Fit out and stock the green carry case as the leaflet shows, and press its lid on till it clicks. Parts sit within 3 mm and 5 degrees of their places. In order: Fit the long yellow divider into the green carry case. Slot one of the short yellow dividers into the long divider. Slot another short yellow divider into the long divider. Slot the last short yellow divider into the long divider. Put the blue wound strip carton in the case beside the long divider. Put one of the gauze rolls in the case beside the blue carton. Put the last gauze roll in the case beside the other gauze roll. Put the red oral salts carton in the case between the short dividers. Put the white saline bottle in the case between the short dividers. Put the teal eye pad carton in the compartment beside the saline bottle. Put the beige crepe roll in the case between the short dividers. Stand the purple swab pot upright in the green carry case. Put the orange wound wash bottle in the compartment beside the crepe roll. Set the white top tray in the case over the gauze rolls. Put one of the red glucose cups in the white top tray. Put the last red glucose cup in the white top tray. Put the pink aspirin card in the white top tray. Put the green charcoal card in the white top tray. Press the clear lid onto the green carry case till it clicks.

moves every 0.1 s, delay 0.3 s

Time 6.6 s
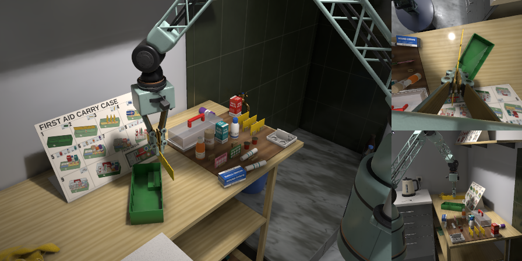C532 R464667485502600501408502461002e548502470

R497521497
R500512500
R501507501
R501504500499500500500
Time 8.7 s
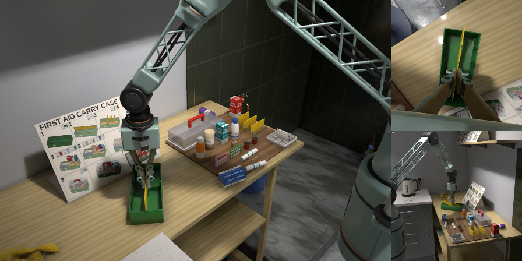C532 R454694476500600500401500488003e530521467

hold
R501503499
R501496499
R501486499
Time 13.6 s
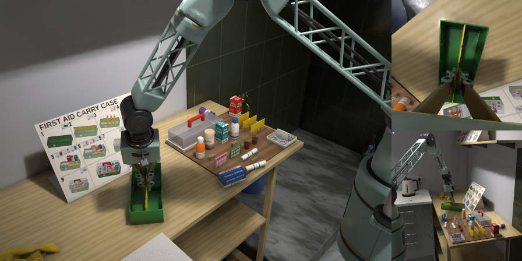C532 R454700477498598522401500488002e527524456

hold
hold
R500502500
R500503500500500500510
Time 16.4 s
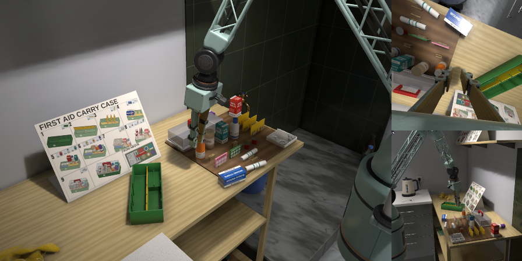C532 R500677519487599507445499416027e567491490

R541501538500479497500
R543501540500477497500
R545500542501476496500
R546500543501476496500
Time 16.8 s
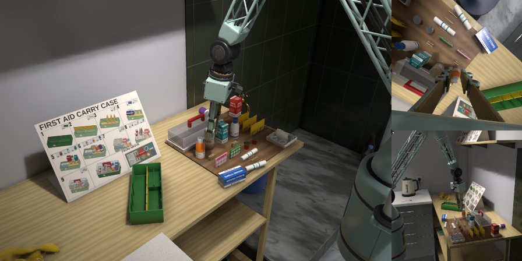C532 R514677532488599503469499405027e575490502

R547500543501475496500
R547500544502475495500
R547500544503475495500
R547501544503475496500
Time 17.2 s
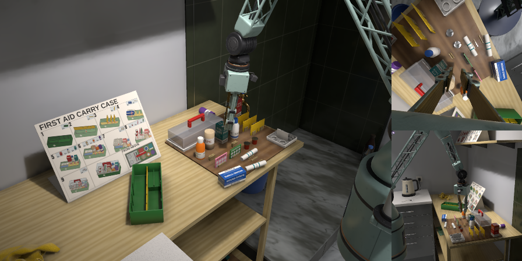C532 R535677552491600498507499400027e585490515

R546502543503476496500
R543504541503477496500
R536509534503481496500
R527515526503486496500
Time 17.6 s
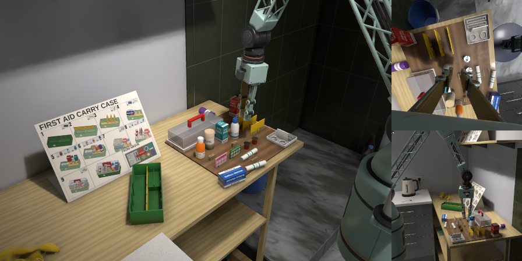C532 R555677571495600497543500410027e596490527

R515517515503492497500
R506514506
R501510501502499498500
R500506500
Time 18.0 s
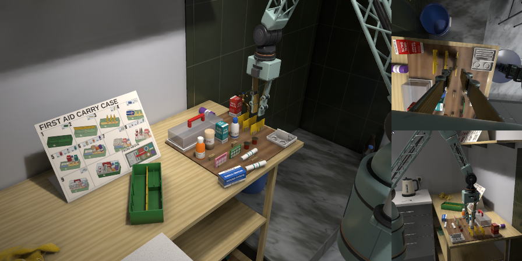C532 R570680586498600498567500426027e603494538

R500503499
R500502499
hold
hold
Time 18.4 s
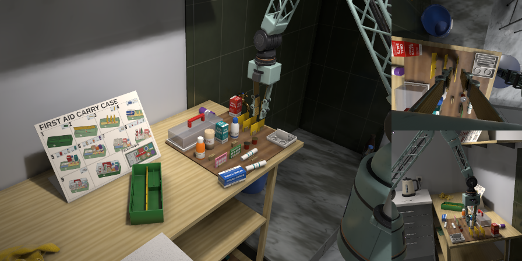C532 R571685588500600499569500428027e602497541

hold
hold
hold
R500506500
R499512501
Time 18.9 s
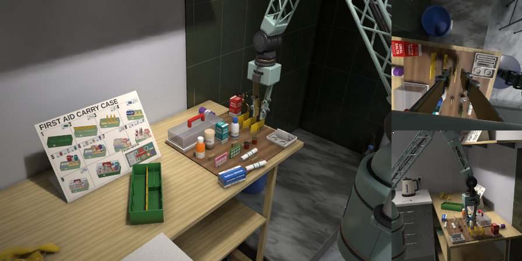C532 R572685587500600500569500428027e601497541

R499517501
R500518500
R500515500
R500511500501500500473
hold
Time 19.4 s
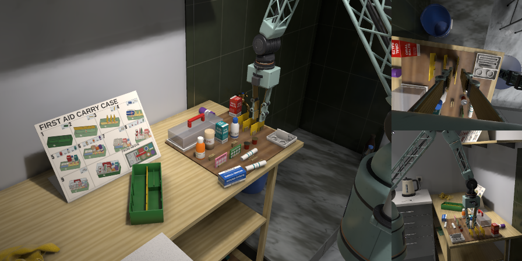C532 R571690588500600500569500428027e599500544

hold
hold
R500500501
hold
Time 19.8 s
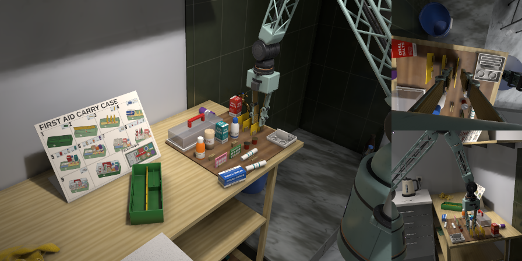C532 R571695587500600500569500428027e597503546

R500499500
R500492500
R500481500
R499464500
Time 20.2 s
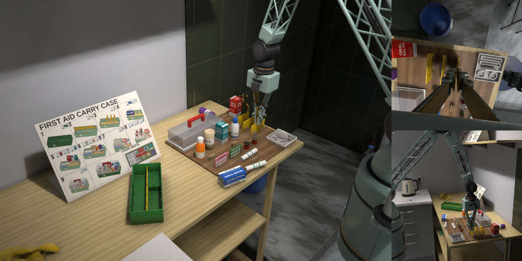C532 R571695588500600500569500428002e597503546

R497451497
R490447490499502500500
R481453482499503500500
R468468472498505499500
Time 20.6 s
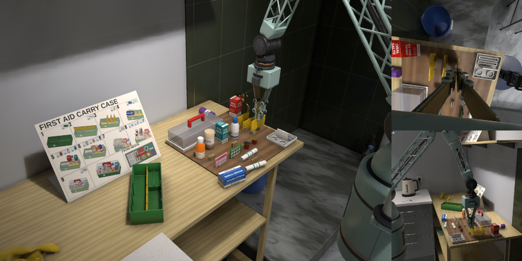C532 R571686588500600501569501428002e601497541

R458482462498507499500
R452494458499507500500
R452499456499507501500
R452501456498507501500
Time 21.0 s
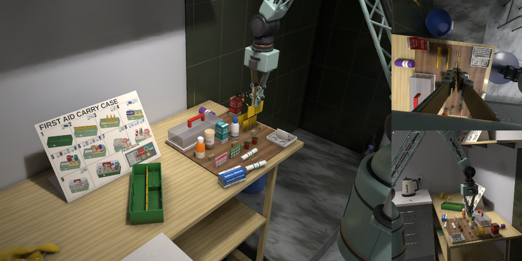C532 R564667580500600501566501425002e604486525

R451501456498507502500
R451501457498507502500
R452501457498507502500
R451501456498508502500
